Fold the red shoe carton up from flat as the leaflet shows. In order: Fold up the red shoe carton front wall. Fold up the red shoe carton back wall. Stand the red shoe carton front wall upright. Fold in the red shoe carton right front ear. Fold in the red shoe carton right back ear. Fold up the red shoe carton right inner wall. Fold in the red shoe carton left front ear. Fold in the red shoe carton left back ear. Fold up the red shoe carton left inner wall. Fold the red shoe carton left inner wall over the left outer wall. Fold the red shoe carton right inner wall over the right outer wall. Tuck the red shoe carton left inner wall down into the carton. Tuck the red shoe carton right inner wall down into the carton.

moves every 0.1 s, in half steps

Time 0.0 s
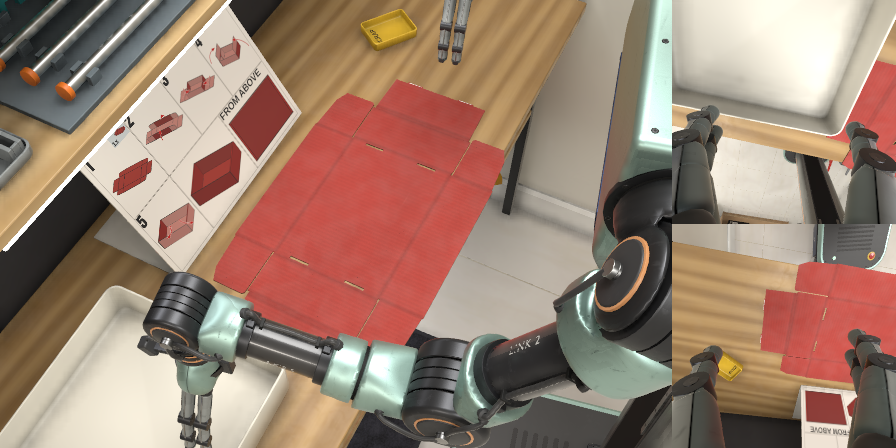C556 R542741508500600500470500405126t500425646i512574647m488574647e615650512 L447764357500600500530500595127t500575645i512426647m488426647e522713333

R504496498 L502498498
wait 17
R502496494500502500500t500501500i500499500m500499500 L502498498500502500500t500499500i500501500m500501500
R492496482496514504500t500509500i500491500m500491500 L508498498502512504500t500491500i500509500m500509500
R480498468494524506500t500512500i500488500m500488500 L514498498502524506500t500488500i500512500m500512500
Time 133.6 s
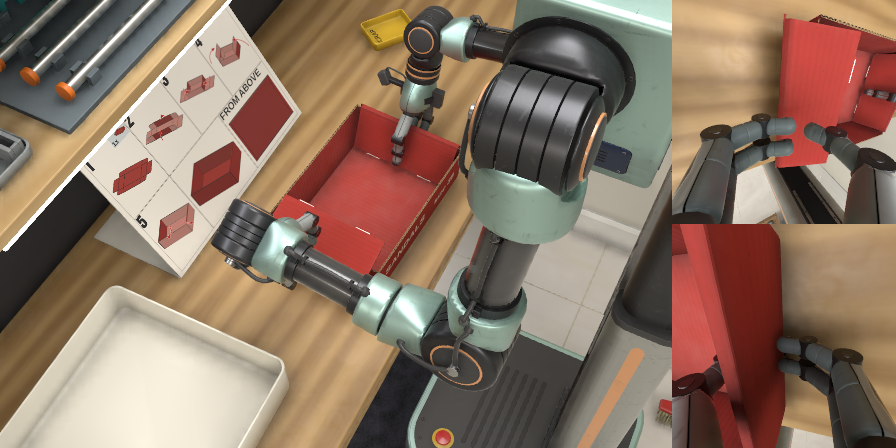C556 R522797491486597478551526582032t500452647i512501638m488501637e598724467 L475773416524589538547455576010t500528638i512502627m488502627e530722354

Rt500502500 Lt500508497i500482504m500482504
Rt500499500 L502498500t500498493
Rt500497499
Rt500495499 L504498502
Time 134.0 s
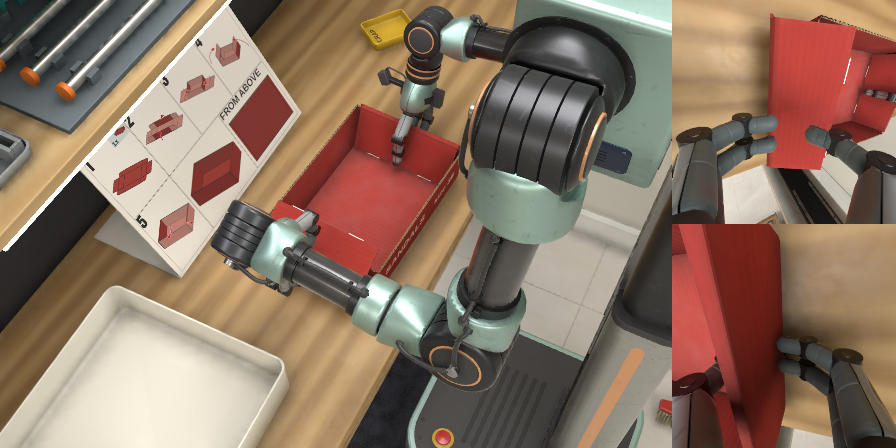C556 R522797491486597478551526582033t500451647i512501638m488501637e598724467 L475773416524589539546454576025t500527631i512485631m488485631e529722354

R500498498t500495498 L504498504500500502500t500497498i500498500
Rt500495499 L504496504t500495500m500499500
Rt500496499 Lt500494499i500500499m500501499
Lt500493499i500503499m500503499
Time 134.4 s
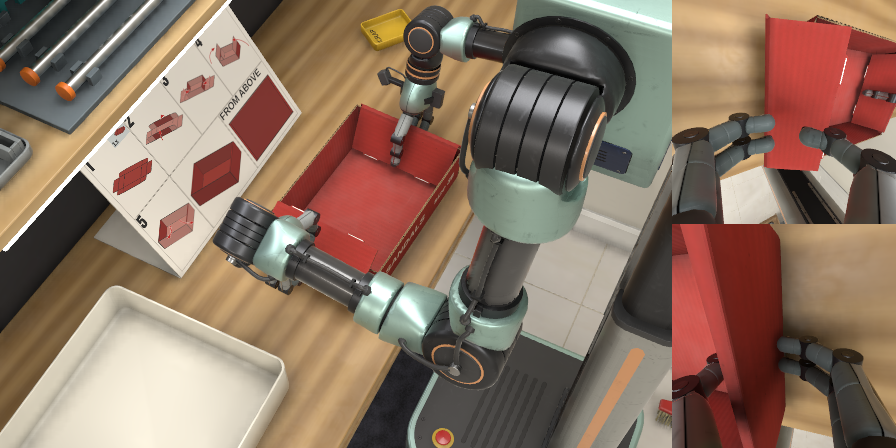C556 R521797491486597478551526582040t500444645i512502638m488501637e598724467 L475773417524589539547455576021t500522629i512484630m488484631e530722354

R500500498t500499499 Lt500499500i500501500m500500499
Rt500499499 Lt500498500i500501500m500501500
Lt500499501i500498501m500498501
hold
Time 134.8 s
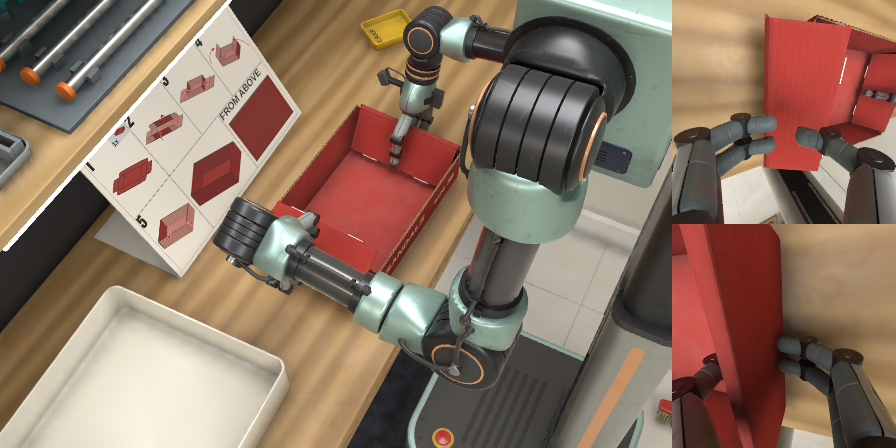C556 R521797491486597478551526582043t500441644i512502638m488501637e597724467 L475773416524589539547455576017t500519629i512485630m488485630e530722354

Rt500501500 L502498498
Rt500502501
hold
Rt500503501
hold
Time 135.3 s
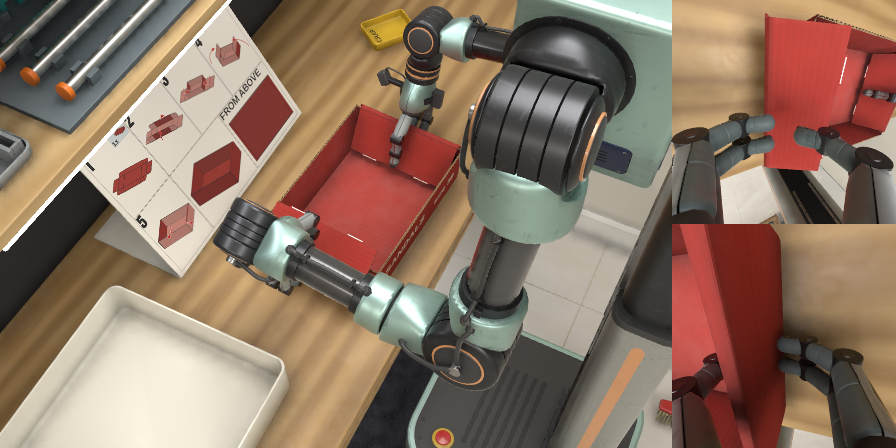C556 R521797491486596478551526582043t500442644i512502638m488501637e597724467 L475773416524589539547455576017t500518630i512484631m488484631e530722354

Rm500500499
hold
Rt500503500
hold
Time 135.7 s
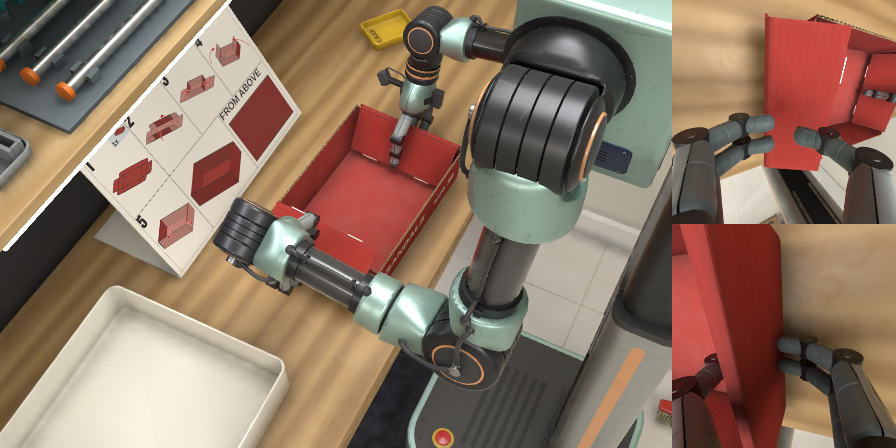C556 R521797491486596478551526582042t500443644i512502638m488502637e597724467 L475773416524589539547455576018t500518630i512484631m488484631e530722354

hold
hold
Rm500500501
Rt500502501
Ri500499500
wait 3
Rt500501500
L502504498502500498500
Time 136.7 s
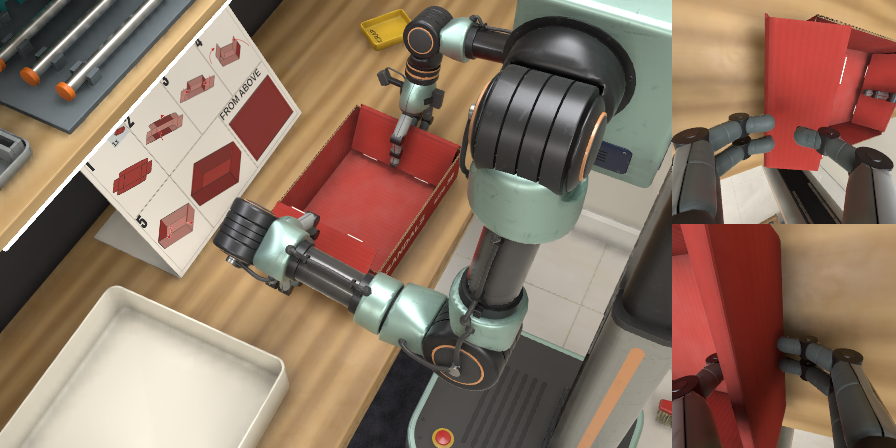C556 R521797491486596478551526582041t500444645i512502638m488502638e597724467 L475773416524589539547454576018t500518630i512484631m488484631e530722354

L500524496516502488500
Rt500501500 L496546494534504478500
Rt500501500 L492558490542502474500
L492556492540500476500
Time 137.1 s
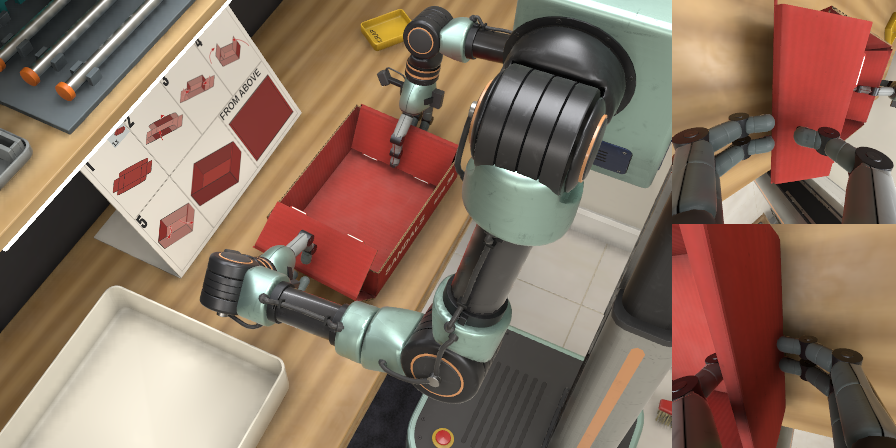C556 R521797491486597478551526582041t500443645i512501638m488502638e597724467 L474782415538573557539432562018t500518630i512483631m488484631e524721350

L502534508526500486500
Rt500501500 L514508524512498494500
Rt500500499 L524492534502498500500
Rt500500499 L526486534494500506500
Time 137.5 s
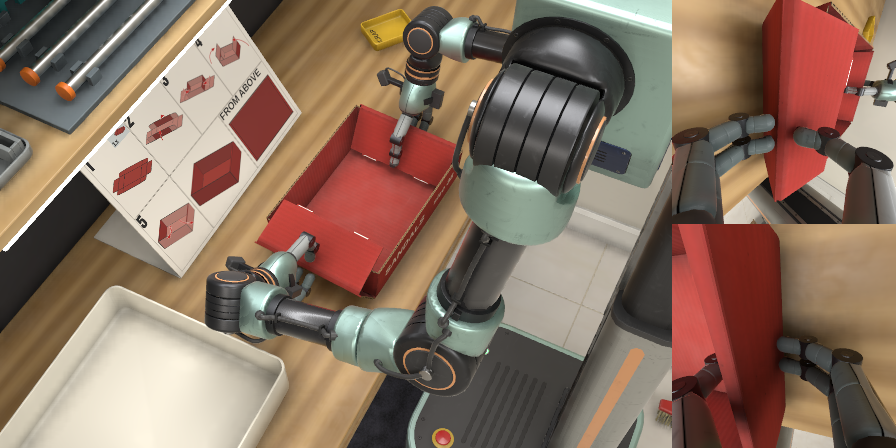C556 R521797491486597478551526582042t500443644i512501638m488502638e597724467 L477784420540567563536425556017t500517629i512483631m488484631e522721352

Rt500501500 L526488534488500508500
L524492534484500510500
L522496532480500512500
Rt500502501 L520500530476500514500
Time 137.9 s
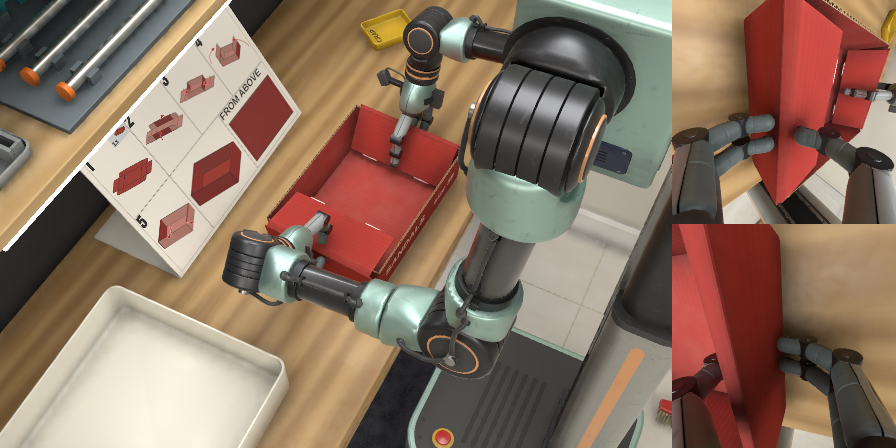C556 R521797491486597478551526582042t500442644i512501638m488502638e597724467 L481783427534577554541436565018t500518630i512483631m488483631e529723358

L514506520470500518500
L508512510464500524500
L504520502464500524500t500499500
L502528500470500520500m500500499
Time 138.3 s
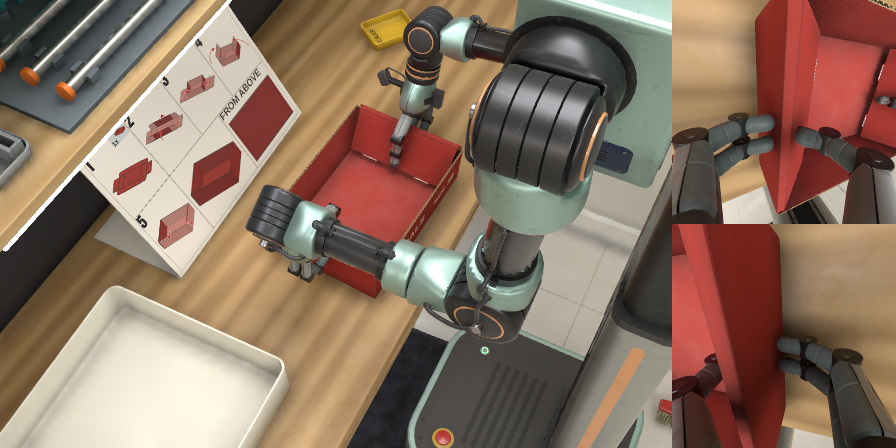C556 R521797491486596478551526582042t500442645i512501638m488502638e597724467 L482786429521592533550461577019t500519630i512483631m488483631e538724369

Rt500502500i500499499 L502534500478500512500i500501499
L504536500484500508500t500498500m500501499
L502538500488500508500m500501500
L502538498492500506500
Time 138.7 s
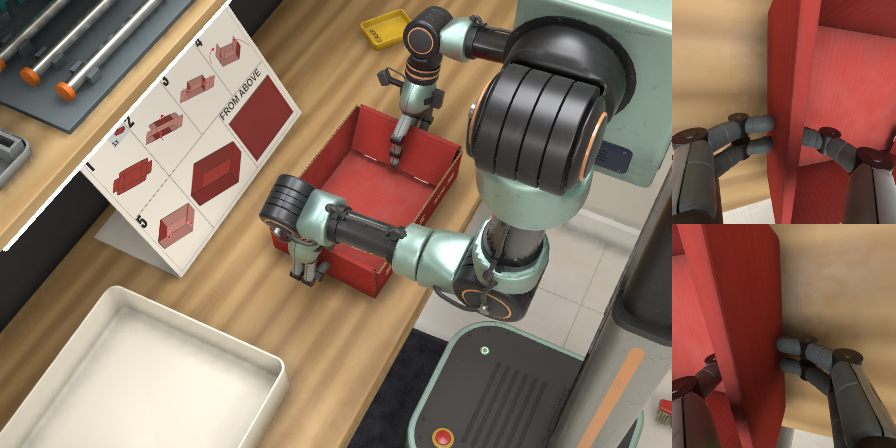C556 R521797491486596478551526582041t500443644i512501637m488502638e597724467 L482794429515596523552473581019t500519630i512483630m488483630e541723376

L502534498494502504500t500497499
L502526498496502504500
L502518498i500501500
L502510496498500500500t500496499
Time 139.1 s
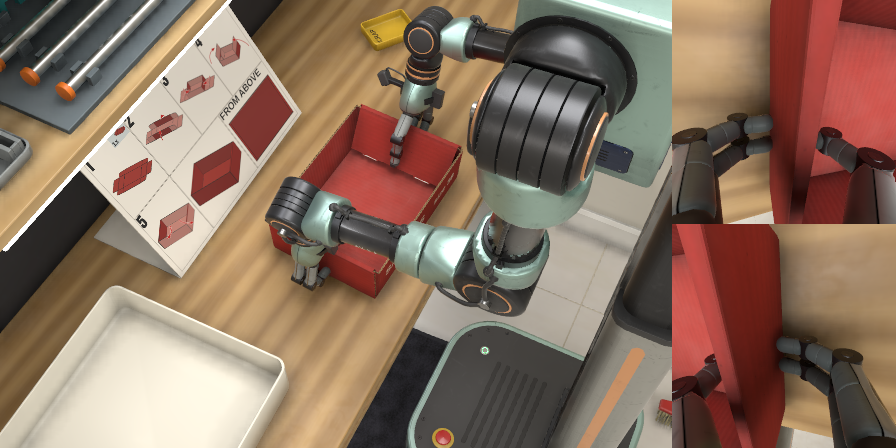C556 R521797491486596478551526582041t500443644i512501637m488502638e597724467 L482798429513597521553476581021t500520630i512482630m488483630e541723377

Lt500495499
Lm500502500
Lt500494499
hold
Ri500500501 Li500502501
Lt500493499i500503501
Lm500503500
hold
Lt500493498
Ri500500499 Li500504499m500504500
Lt500492498
Rt500502501 Li500504498
Lt500492497m500504499
Lt500491497
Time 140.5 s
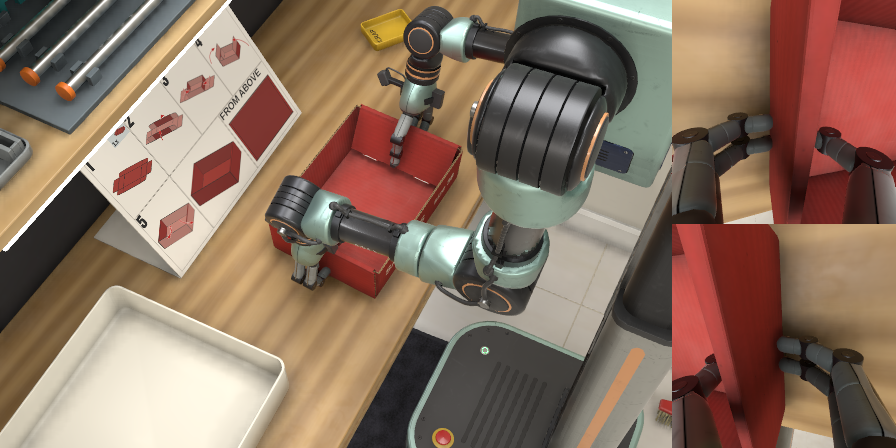C556 R521797491486596478551526582041t500443645i512502638m488502638e597724467 L482798429513597520553476582020t500519630i512482631m488482631e541723378

R502490500500502500500t500514502i500495491m500495491
R506472500498504502500t500526499i500490487m500490487 Li500505498
R506452502t500535496i500487485m500487485 Lm500505498
R506438502494502504500i500491492m500491492 Lt500491496i500505497
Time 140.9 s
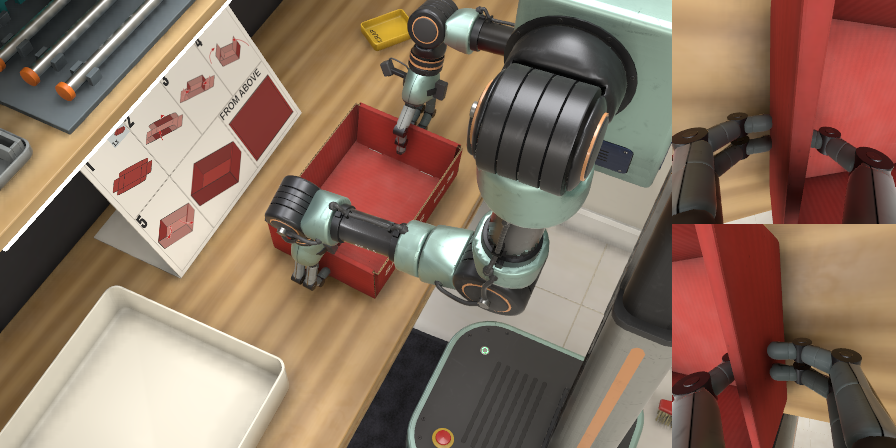C556 R522790491484596476552528581013t500463645i512493626m488493626e600724467 L482797429513597520553476582020t500519630i512482632m488482631e541723378

R504432504490500506500t500519496i500496498m500495498
R508434510488500506500i500498501m500498500 Lt500491497i500506497
R512438520486500508500t500519495i500501503m500500502 Lt500490496m500506498
R520448532484500510500m500502503 Lt500488496
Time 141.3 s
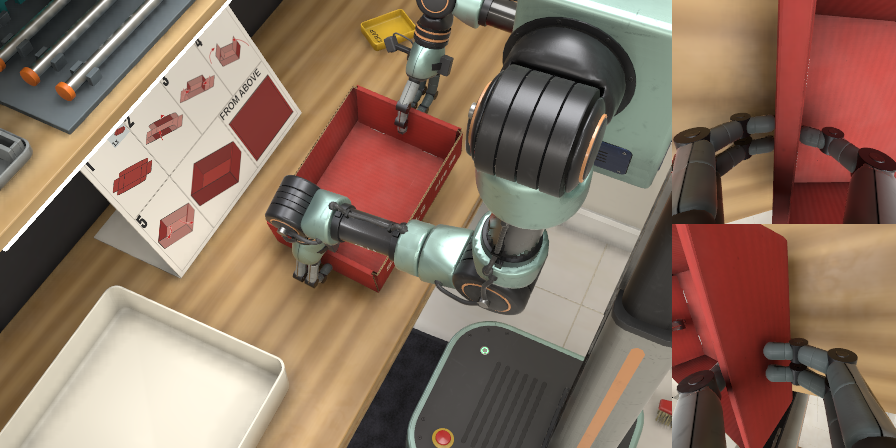C556 R523778492479592468550538578011t500463646i512491626m488491626e604723472 L483797430514597522552474581020t500522632i512486629m488486630e541723378

R526460540484500512500t500519495i500498498m500499499 Lt500486494m500503498
R528474544484500512500i500497496m500498497 Lt500484493i500499500m500500499
R524486540486500510500 Lt500482492i500497502m500497501
R514492522t500512496i500510500m500510500 Lt500484491i500497501m500497501
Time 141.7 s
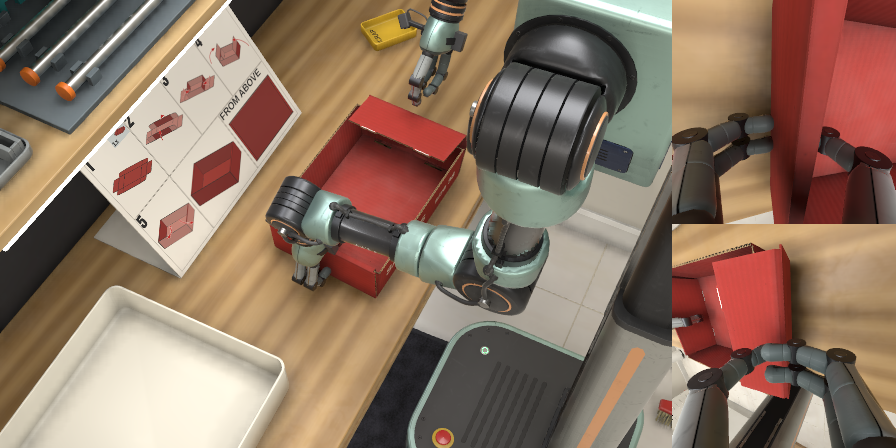C556 R527774500473587459547549573000t500480642i512489623m488489623e614720487 L482798429513597520553476582018t500517631i512482630m488482630e541723378

R504500502t500504495i500516506m500517506 Li500500501
R500500494498500500500t500501489i500526507m500525507 Lm500502500
Rt500501489 Li500504500m500504500
R500498498m500513502 Lt500491493
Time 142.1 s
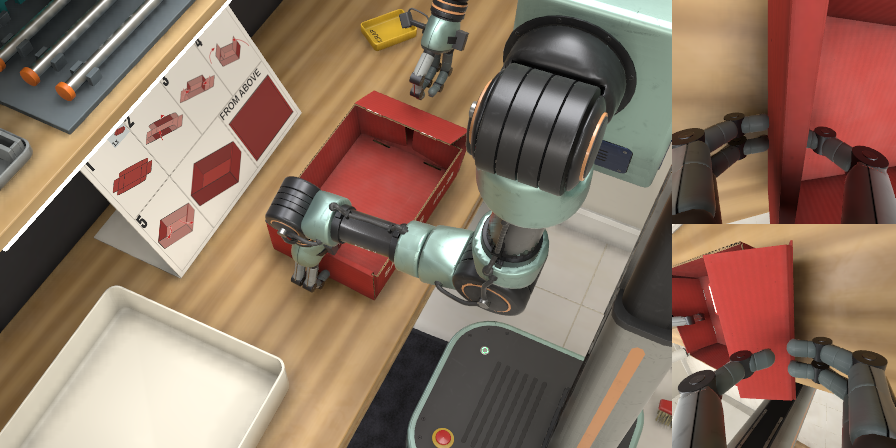C556 R527774499473587458547550573013t500483631i512513630m488513630e614719489 L482798429513597520553476582018t500515629i512480631m488480631e541723378

Rm500506501 Lt500492494i500506499m500506499
L500498498500500500500
Lt500493494i500507498m500507498
Li500508498m500508498
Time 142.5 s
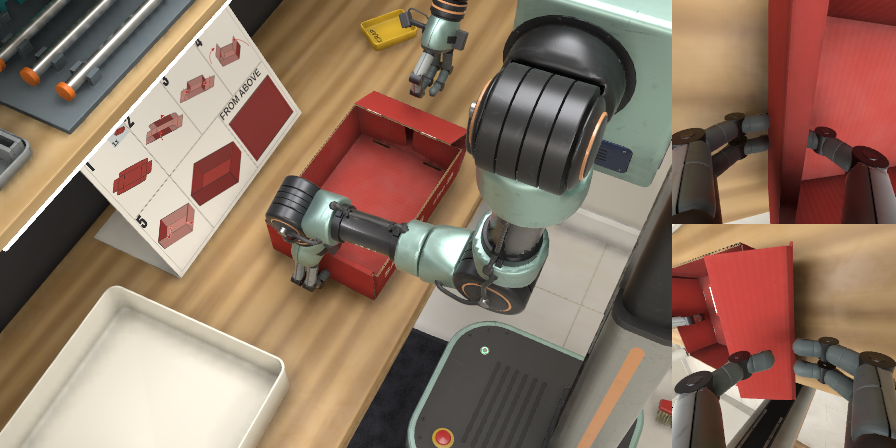C556 R527774500473587458547550573017t500482630i512516630m488517631e614719489 L482798429513597519553477582018t500515629i512480632m488480632e541723378

R502498496 Lt500494495
L502498500t500494495i500508498m500508498
Lt500494495i500508497m500508497
Lt500494495i500508497m500508497
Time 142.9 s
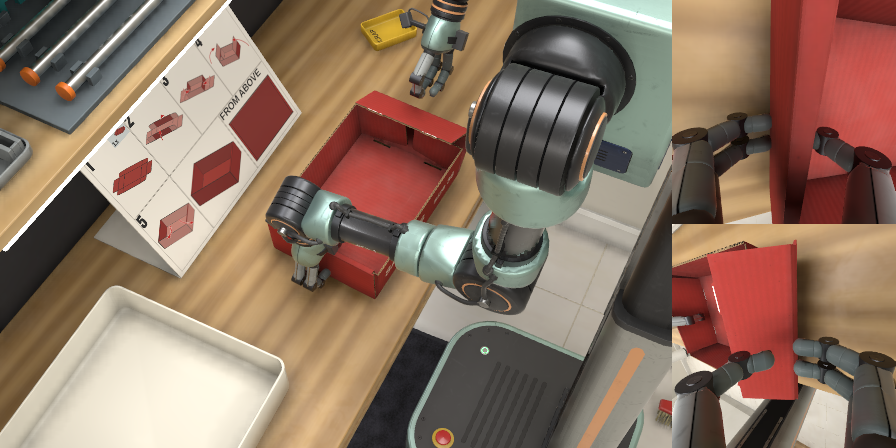C556 R528774499473587458547550573017t500482630i512516630m488517631e614719489 L482798429513597519553477582018t500517629i512482632m488482632e541723378

L500500500502500500500m500508497
R500498496 L500502500504500498500i500508497m500508497
L498502498i500508496
hold
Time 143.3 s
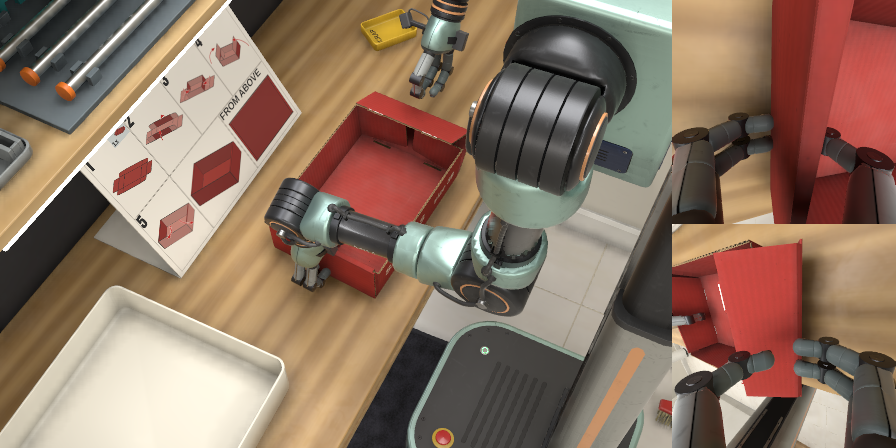C556 R527774499473587458547550573017t500482630i512516630m488517631e614719488 L482799429513597520552476582018t500518629i512483631m488483631e541723377

Lm500507497
hold
Lm500507497
Lt500491496
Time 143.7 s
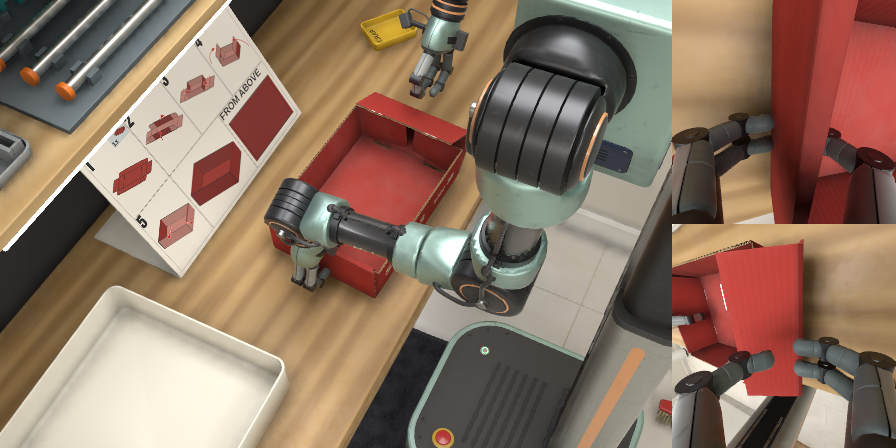C556 R527774499473587458547550573017t500482630i512516630m488517631e614719488 L482799429513597520552476582019t500519629i512483631m488483631e540723377

hold
R502516502490498508500
R506538506474498516500
R508552510466500522500 L502500500
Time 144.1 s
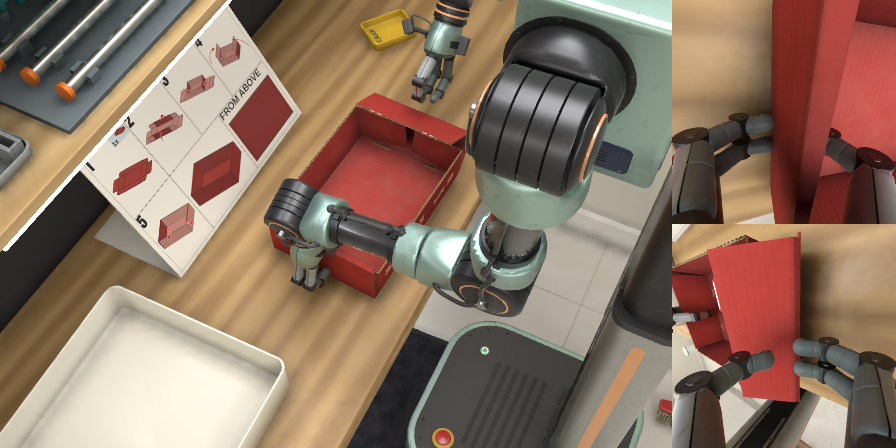C556 R528779500467579447542562566017t500482630i512516630m488517631e615718491 L482799429513597520552476582019t500519629i512483631m488483631e540723377

R506554510466502524500
R498536498474502518500 Lt500490496
R490514478486500508500 L502500498502500500500
R482496466500500502500
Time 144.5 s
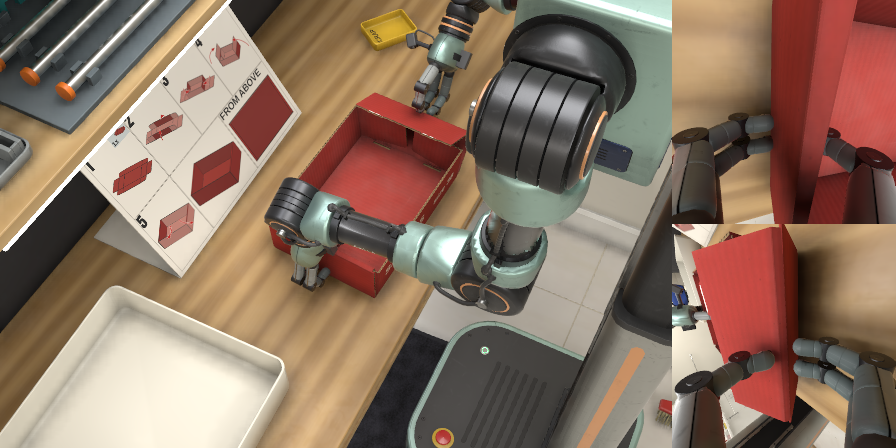C556 R526785498459566436535576555016t500483629i512516630m488517631e612718494 L482799429513597521553476582018t500518630i512483631m488483631e541723377

R480488464506500498500 Lt500490495i500507496
R480486464510500494500
R480488464514500490500
R480494464518500488500
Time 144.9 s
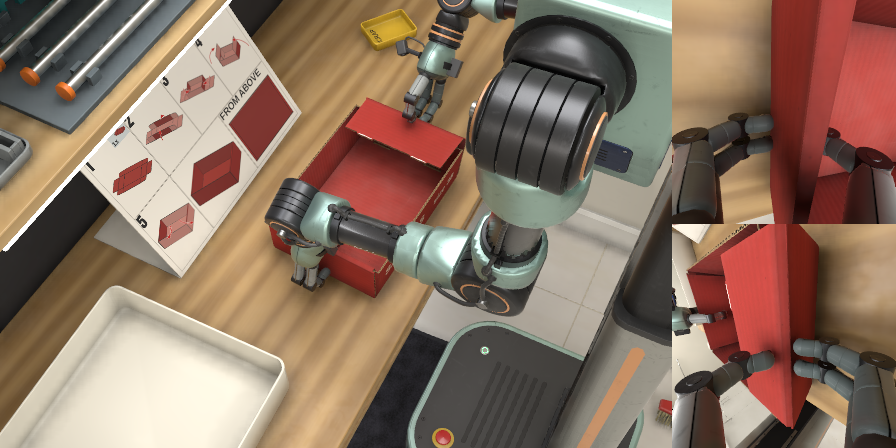C556 R522783491463573442539569561017t500482630i512517630m488517631e611721487 L482799429513597521553476582018t500518630i512483631m488483631e541723377

R482500468522500486500
R488504476528500482500 Lm500507496
R494510486536500478500
R498518494536500478500 Lt500489495
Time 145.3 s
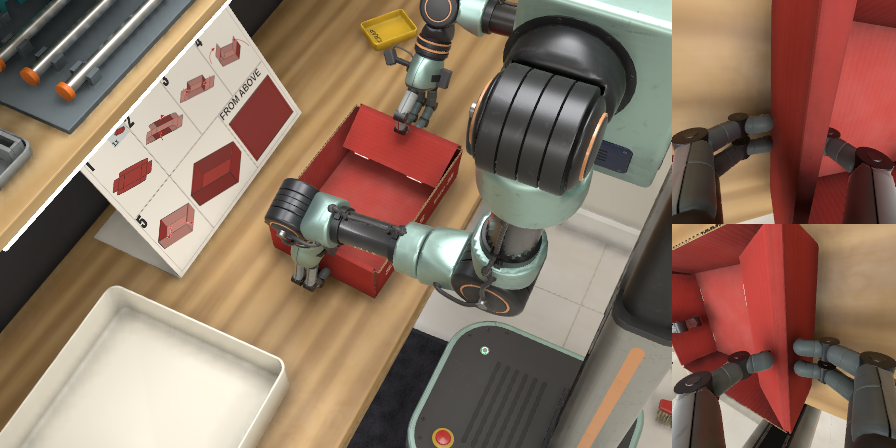C556 R520785488474588460547548574018t500482629i512517630m488517631e605723475 L482799429513597521553475581018t500518630i512483631m488483630e541723377

R498526496532500480500
R500532498524500484500i500500501
R502534498518500488500 Li500508496
R502536500512500492500
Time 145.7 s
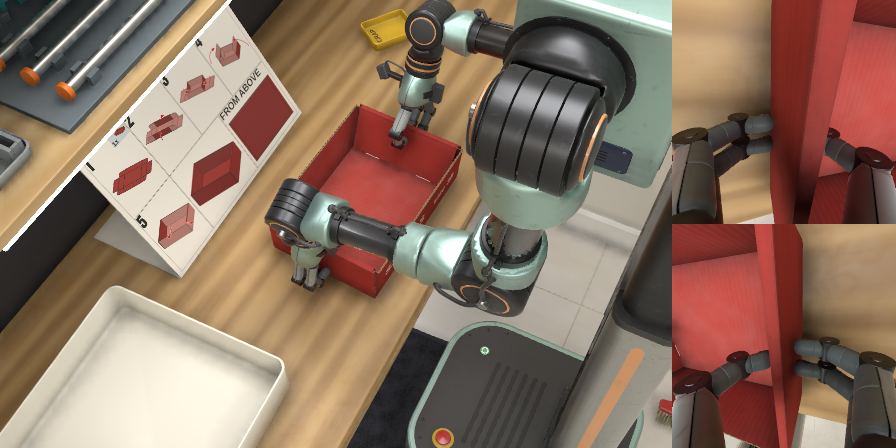C556 R520791487483595475552530580019t500481630i512517631m488517631e599724465 L482799429513597521552475581018t500518630i512483630m488483630e541723377

R502536500510500494500t500502500
R502536500508500494500t500503500
R502530500506498496500i500500499 Lm500508497
R506520504t500504499 L498500494
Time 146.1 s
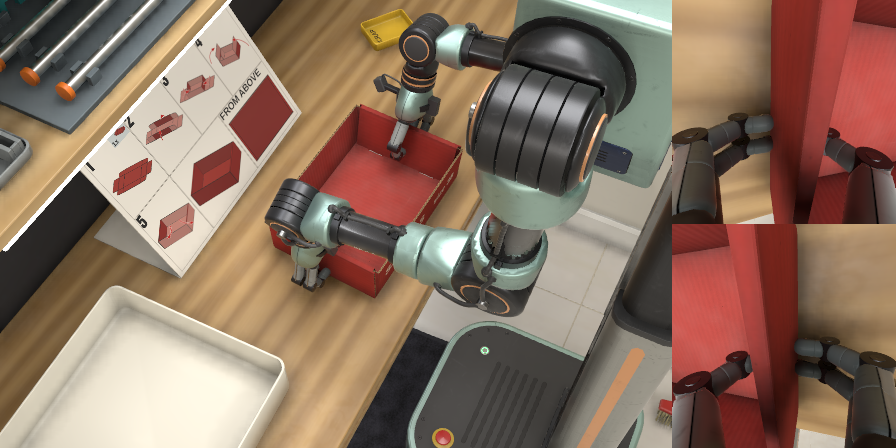C556 R519797487487597479552525582020t500480630i512517631m488517631e595723462 L482799429513597521552475581018t500518630i512483630m488483630e541723377

R510512510500500500500 L496502490502500498500
R514508516i500499500m500499500 L492502486
R516508520498500502500t500507498 L490500482502500498500
R518506522496500502500 L488500478504500498500t500488494i500506497
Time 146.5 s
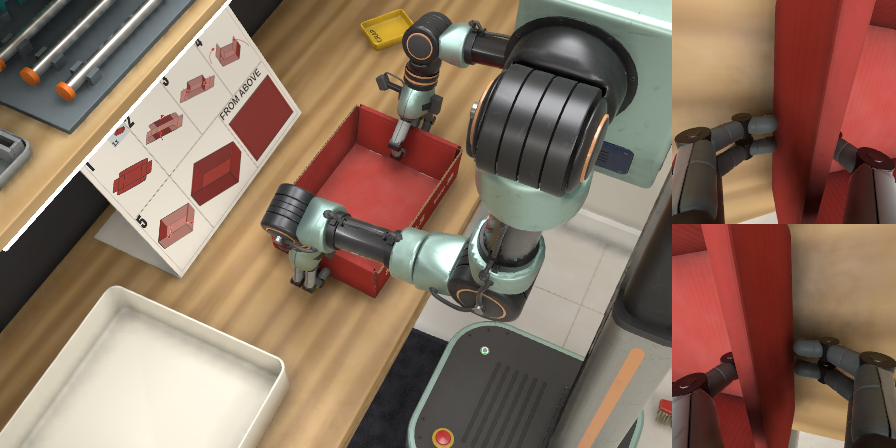C556 R520798488485596477552528581025t500474632i512517630m488516631e597724464 L482798428515596523552472581017t500521631i512487629m488487630e539723376

R518506522t500513496 L486500476t500486493i500504498m500504497
R518506524498500500500t500516495 L484500474502500500500t500485492
R518506524t500519493 L484500472t500483491i500497502m500498501
R518506522t500522491 L484502474500500500500t500482489i500494503m500495503
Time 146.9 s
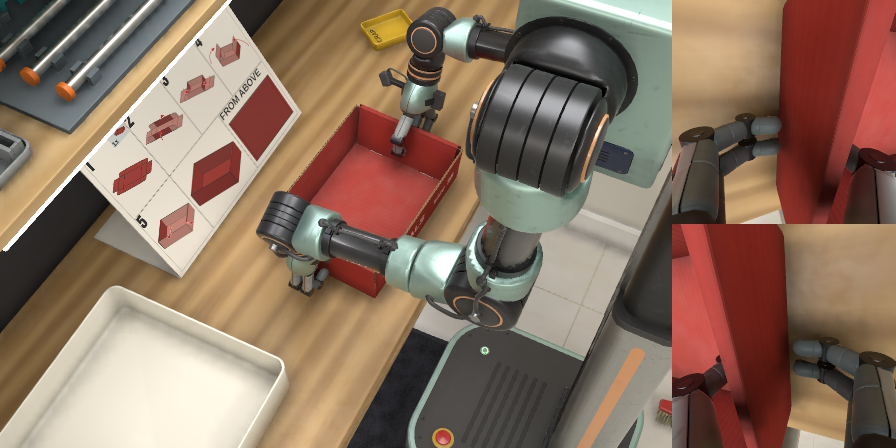C556 R521797490483595475552530580029t500470635i512516630m488516631e598724467 L481798427516595526551470580018t500523633i512489628m488489628e538723373

Rt500525488 Lt500480488m500494503
R516508520t500527486 Lt500480487
Rt500529485 Lt500479487i500498501
Rt500530483 Lt500478486
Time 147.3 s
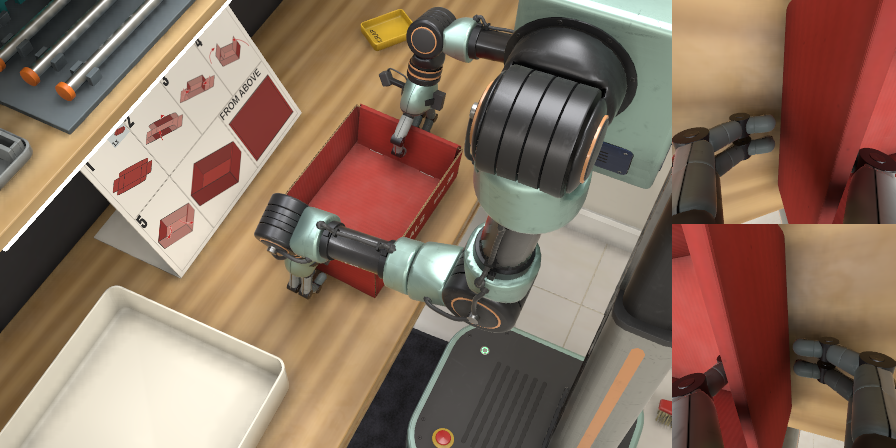C556 R521797490483595475552530580027t500472634i512516630m488516631e598724467 L480798426517595526551469580022t500522632i512484630m488484630e537723373

Rt500531481
Rt500529481 Lt500479486
Rt500528481 Lt500478486
L488498480
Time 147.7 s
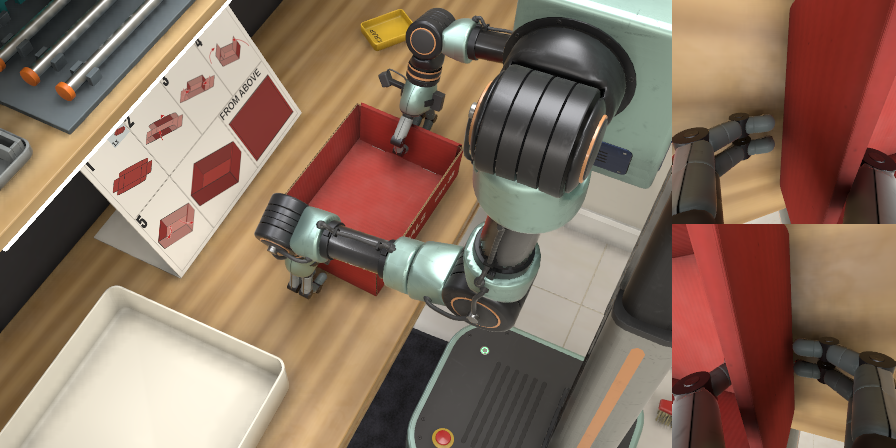C556 R521798490484595475552530580020t500479631i512516630m488516631e598724467 L481798427517595526551469580022t500522632i512484631m488484630e538723373

Rt500525483
Rt500524484 Lt500477485
hold
Lt500478485
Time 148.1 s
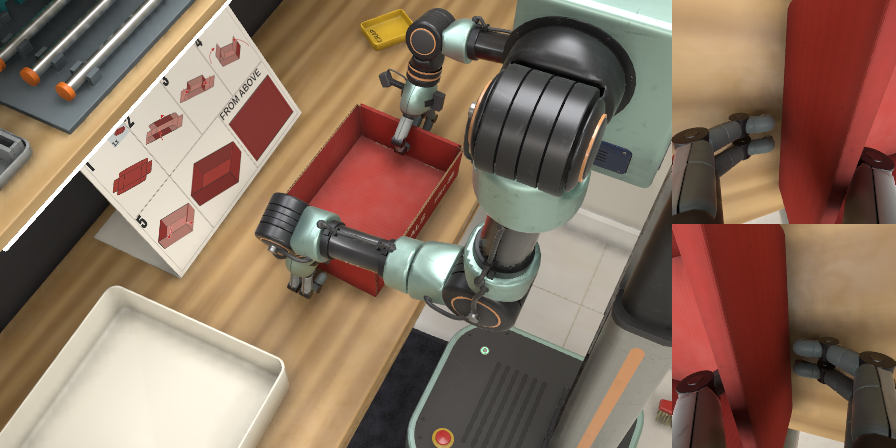C556 R521798490484596475552529580016t500483629i512516630m488516631e598724467 L481798427517595526551469580020t500520632i512484631m488484630e538723373

R514506514506498498500 L490500482498500504500
R506510504512498492500t500520486 L492504486494500506500
R504516498516500488500 L494508490492500506500t500479484
R504520498516500490500t500516489 L496514492492502504500t500480485
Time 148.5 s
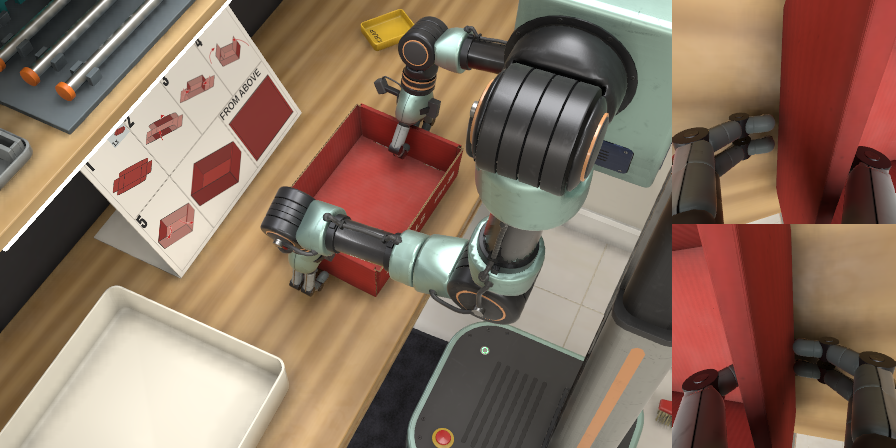C556 R520799488489598483553520582008t500491623i512516630m488516631e595723462 L481799428514596523552473581014t500515628i512484631m488484630e539723375

R506520502512500492500t500511493 L494514488494502504500
R508516506508500494500t500508496 L492512484494500504500t500485490
R512512512502498498500t500506498 L488508480t500487492
R518504524494498504500t500505500 L484504474500500500500t500489495
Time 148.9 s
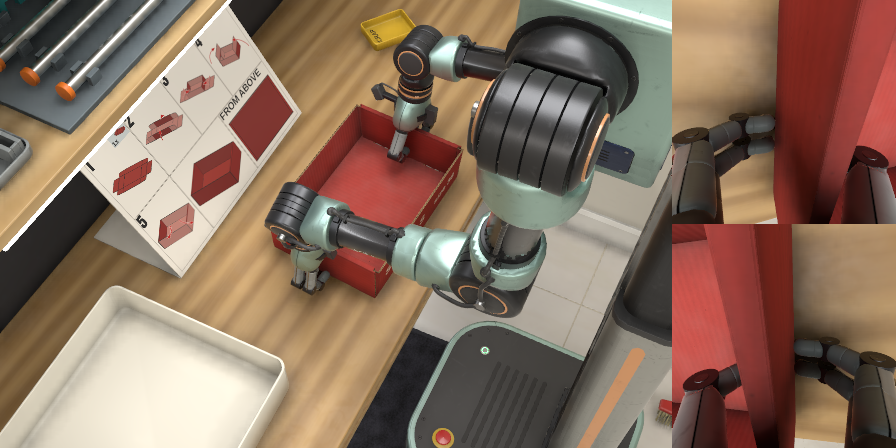C556 R520801488491599487553516583008t500491623i512517631m488517631e592723459 L482800428513597520552476582011t500511624i512484631m488484630e540723377

R522502530490500506500t500503501 L482502470502500498500t500490496
R524504532490500506500t500504501 L480502466502500498500t500490497
R522506532490500506500t500506500 L480504466502500498500t500488496
R522506530490498504500 L480506468504502498500t500487495
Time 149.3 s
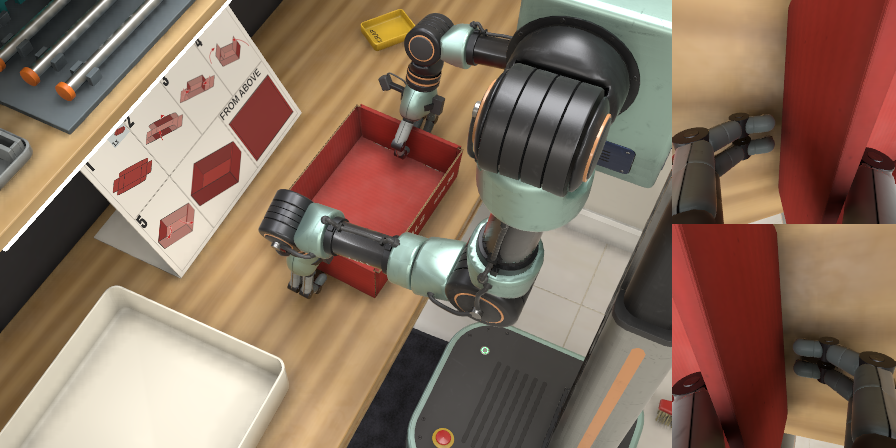C556 R522799491485597479553526581021t500478631i512516630m488516631e597724465 L480799426514596524552472581019t500520630i512484631m488484630e538723374

R520508526492498502500 L482508470
R518512524496500502500t500516494 L484508472502500498500
R516512522498500500500t500519492 L486510474t500481491
Rt500520491 Lt500479490
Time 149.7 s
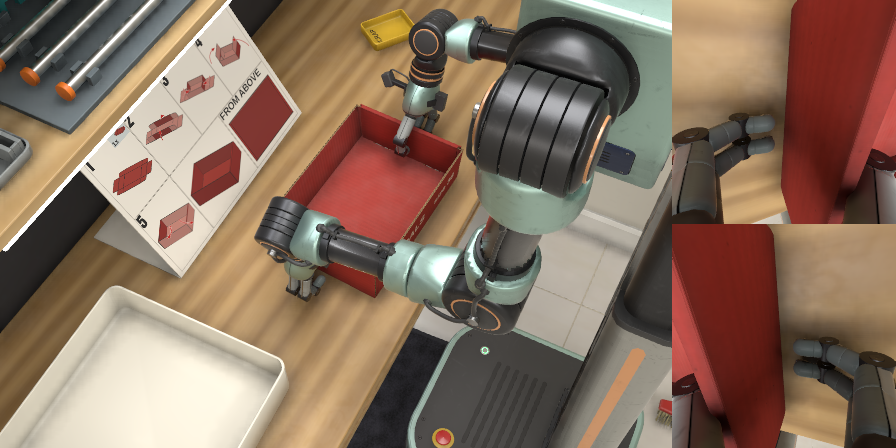C556 R522799491484596476552529580024t500475633i512516630m488516631e599724468 L480799426516595526551469580022t500523632i512484631m488484630e537723372

Rt500522490 Lt500478488
Rt500523489 Lt500477488
Rt500524488 Lt500477487
R514512518502498498500t500524487 L488512478t500476486
R510514512508498494500t500525486 L492514484492500502500t500475485
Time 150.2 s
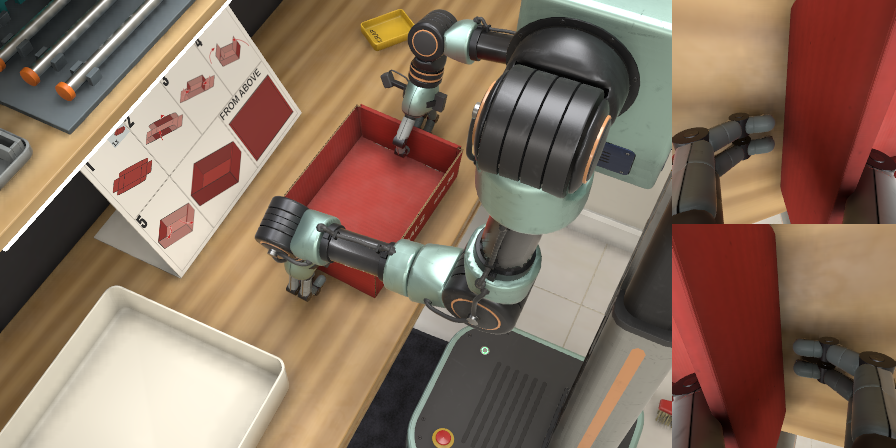C556 R522799491484596477552528581022t500477632i512516630m488516631e598724468 L480799426516595526551470580021t500522631i512484631m488484630e537723372

R508518508512500490500t500525485 L494518488488500506500t500475485
R508522508514500488500t500524486 L494522490486500508500
R508524510514500490500t500522487 L494524488488500508500t500479488
R510526512512500492500 L492526484490502506500t500482491
